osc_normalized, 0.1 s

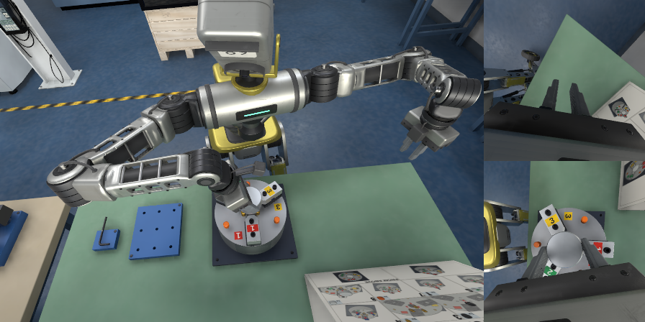R 308 -76 174, -5 41 -91, 99 10 -1, 64. L 290 400 181, 0 0 -100, 98 18 0, 23. Base. Camera 603 -133 757, -58 9 -81, 23 97 -6

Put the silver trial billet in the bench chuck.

[0.001, 0.001, -0.011, 0.000, 0.000, 0.000, 0.01, 0.000, 0.000, 0.000, 0.000, 0.000, 0.000, 0.58, 0.000, 0.000, 0.000]
